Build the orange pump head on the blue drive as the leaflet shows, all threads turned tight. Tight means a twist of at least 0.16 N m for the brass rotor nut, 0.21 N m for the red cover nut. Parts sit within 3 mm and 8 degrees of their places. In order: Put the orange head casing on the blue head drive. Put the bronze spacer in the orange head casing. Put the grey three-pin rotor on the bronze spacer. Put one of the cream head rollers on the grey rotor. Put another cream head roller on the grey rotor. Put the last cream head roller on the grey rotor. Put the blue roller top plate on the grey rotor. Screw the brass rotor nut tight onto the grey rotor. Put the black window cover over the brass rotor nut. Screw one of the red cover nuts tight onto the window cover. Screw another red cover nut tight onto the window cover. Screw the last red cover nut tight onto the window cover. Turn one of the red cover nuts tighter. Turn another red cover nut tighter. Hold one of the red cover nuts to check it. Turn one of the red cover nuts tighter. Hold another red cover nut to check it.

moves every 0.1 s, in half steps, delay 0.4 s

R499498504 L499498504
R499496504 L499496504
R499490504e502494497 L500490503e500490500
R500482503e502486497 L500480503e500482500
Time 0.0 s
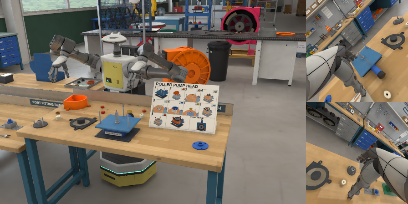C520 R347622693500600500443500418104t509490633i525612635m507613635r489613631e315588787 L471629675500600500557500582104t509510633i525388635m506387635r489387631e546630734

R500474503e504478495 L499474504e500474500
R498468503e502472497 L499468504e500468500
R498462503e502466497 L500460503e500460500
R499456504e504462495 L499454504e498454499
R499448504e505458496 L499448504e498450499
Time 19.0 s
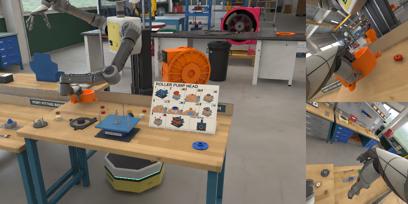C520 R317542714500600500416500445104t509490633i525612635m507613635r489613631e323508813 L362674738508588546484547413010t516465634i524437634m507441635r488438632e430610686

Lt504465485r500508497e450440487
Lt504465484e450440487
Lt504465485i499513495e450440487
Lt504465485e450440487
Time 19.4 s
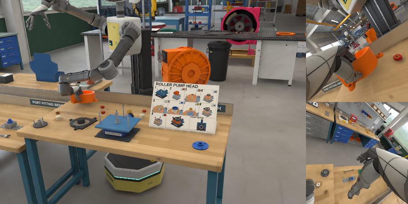C520 R316542714500600500416500445104t509490633i525612635m507613635r489613631e323508813 L362673736508589546485547413010t516466634i524439633m507441635r488437632e429605683

Lt504465485e450440487
Lt504465485m499508496
Lt504465484
L502488501t504465484
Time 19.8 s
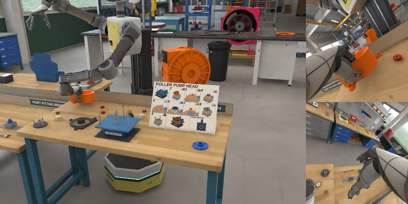C520 R316542714500600500416500445104t509490633i525612635m507613635r489613631e323508813 L362673736508588546485547413010t516466634i523438634m507441635r488438632e429605683

L502476501506496499500t504465484
L502462501506492499500t504465484
L503448502507490500500t504464484
L508440499507488500500t504465485
L518436486507484500500t504464485
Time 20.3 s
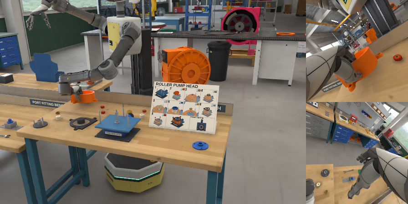C520 R316542714500600500416500445104t509490633i525612635m507613635r489613631e323508813 L362673736508589546486547413010t516466634i524438633m506441635r488438632e429605682

L533442469507480500500t504464484e557474467
L549452454507480500500t504465485e572472466
L560460443506478499500t504464484e584474470
L563466439507478500500t504464484e587474477
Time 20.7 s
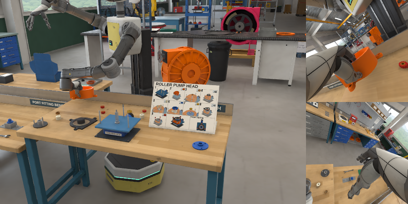C520 R316542714500600500416500445104t509490633i525612635m507613635r489613631e323508813 L362663735504588547493547412010t516466634i524438633m506441635r488438632e435602678

L563468439506478502500t504464484m500507496e583472482
L563472439506478502500t504465485e580470487
L563474439507478500500t504464484e579468491
L563474439507478500500t504464484e572472496
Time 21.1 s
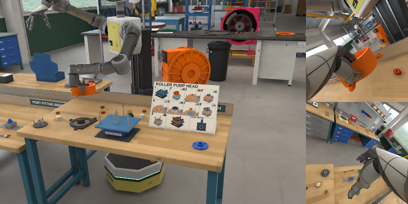C520 R316542714500600500416500445104t509490633i525612635m507613635r489613631e323508813 L373655724496588547508547412010t516466634i524438633m506441635r488438632e452594670

L563474439504478501500t504464484r501508497e570468500
L564476440504478501500t504464484e563466502
L564476440506478502500t504464484e561466505
L563478439505478504500t504464484e554470508
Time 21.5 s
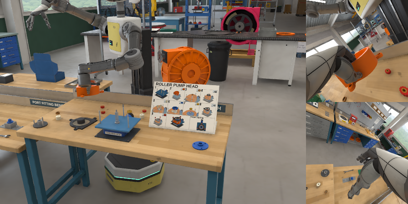C520 R316542714500600500416500445104t509490633i525612635m507613635r489613631e323508813 L386650710487588546523548415010t516466634i524438633m506441635r488438632e472586666

L563478439505480504500t504464484e550468510
R501498506 L564478440506478502500t504464484e549480514
L561478441506478502500t504464484e556498522
L564480440505478504500t504464484r500509496e554512525
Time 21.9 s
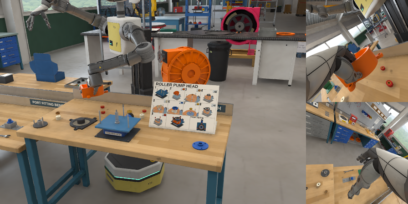C520 R317542714500600500416500445104t509490633i525612635m507613635r489613631e323508813 L399647695480588543537548420010t516466634i524438633m506441635r489438633e489576666

L564480440505478504500t504464484e554514528
L564480440503478502500t504464484e549522529
L561480441503478502500t504464484e546530532
L563482442504478505500t504464484e543536532
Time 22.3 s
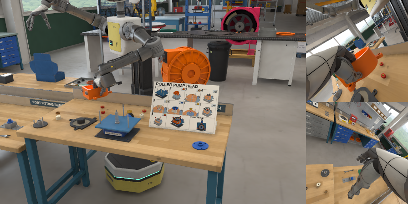C520 R316542714500600500416500445104t509490633i525612635m507613635r489613631e322508813 L412644681473588540550548428010t516466634i524438633m506441635r489438633e503569670

L563484442504478505500t505464484e539546534
L563484439504478505500t505464484e534552535
L563484439504478505500t505464484e525558533
L563486442504476505500t505464484e519556529
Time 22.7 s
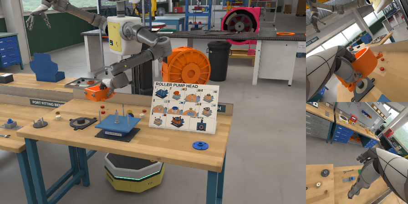C520 R317542714500600500416500445104t509490633i525612635m507613635r489613631e322508813 L426641666467588534561548437010t516466634i524438633m506441635r489438632e516570677

L563488442502476504500t505464484e511550523
L561490441502478504500t505464484e502534514
L560492443502478504500t505464484e496520502
L554496448502480504500t505464484e492512497
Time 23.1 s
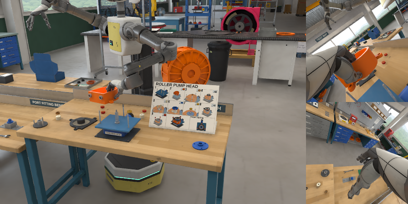C520 R317542714500600500416500445104t509490633i525612635m507613635r489613631e322508813 L439640652460587528571549449010t516466634i524438633m506441635r489438632e525577684

L549500454501482506500t505464484e488514493
L539504464501484506500t505464484e484520491
L529508474501488506500t505464484e482520491
L514510488501492506500t505464484e483520492
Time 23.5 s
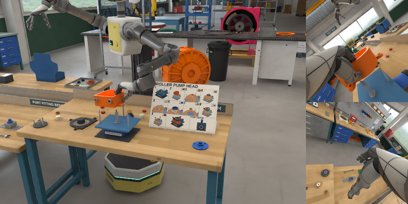C520 R317542714500600500416500445104t509490633i525612635m507613635r489613631e322508814 L453639638457588521579548461010t516466634i524438633m506441635r489438632e529582689

L503510500t505464484e483520492
L499502504t505464484e485518494
L501494506501500506500t505464484i499511496e488510493
Lt505464484
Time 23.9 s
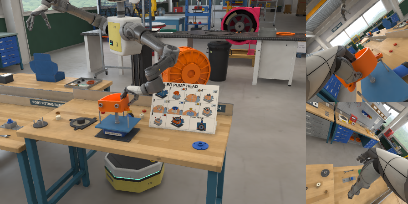C520 R317542714500600500416500445104t509490633i525612635m507613635r489613631e322508814 L461643629454587517582549470010t516466634i524438633m506441635r489439632e528584689

L501490506501500506500t505464484
Lt505464484
L501490506501500506500t505464484
L501488506502498507500t505464484
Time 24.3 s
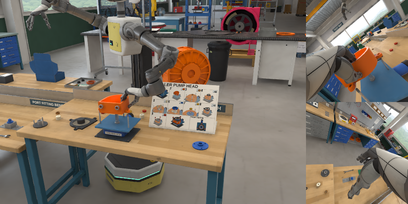C520 R316542714500600500416500445104t509490633i525612635m507613635r489613631e322508814 L460645629454587517582549471009t516466634i524439633m506441635r489439632e527586688

L500486507504492511500t505464484
L499484512506488515500t505464484e505524516
L500484510505492514500t505464484e500522513
Lt505464484e493514502
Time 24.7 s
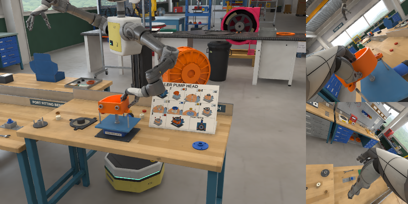C520 R317542714500600500416500445104t509490633i525612635m507613635r489613631e322508814 L460645629453586517582550471010t516466634i524438633m506441635r489439632e527586689

L502488504500500507500t505464484i498512495
Lt505464484
Lt505464484i498512496m500506497
Lt505464484
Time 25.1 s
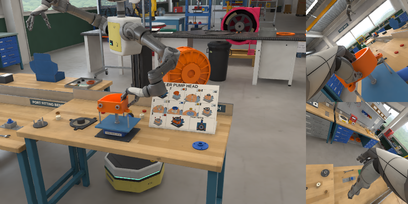C520 R317542714500600500416500445104t509490633i525612635m507613635r489613631e322508814 L460644630448584516581555478010t516466634i524438634m506441635r489439632e529588691

Lt505464484
Lt505464484i499513495
L502488507t505464484
L501486508t505464484
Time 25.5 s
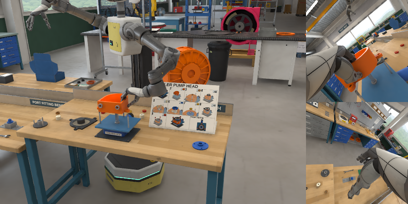C520 R316542714500600500416500445104t509490633i525612635m507613635r489613631e322508814 L460644630447583516580555477010t516466634i523438634m507441635r489439632e529589691

Lt505464484
Lt505464484
Lt505464484
Lt505464484
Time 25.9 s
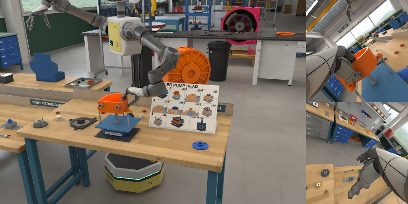C520 R317542714500600500416500445104t509490633i525612635m507613635r489613631e322508814 L460644630447584516580555477010t516466634i524438634m507441635r489439632e529589692

L502492504501500508500t505464484
L502494504499500512500t505464484
L502498504499500512500t505464484
L502502504t505464484
L501506506t505464484
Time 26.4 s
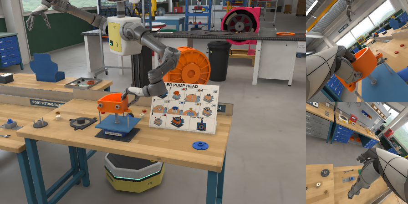C520 R316542714500600500416500445104t509490633i525612635m507613635r489613631e322508814 L460644630447583516580555477010t516466634i524438634m507441635r489439632e529588692

L501506506t506464484
L502506504t506464484i499512496
L502506504t506464484
L501510506t506464484
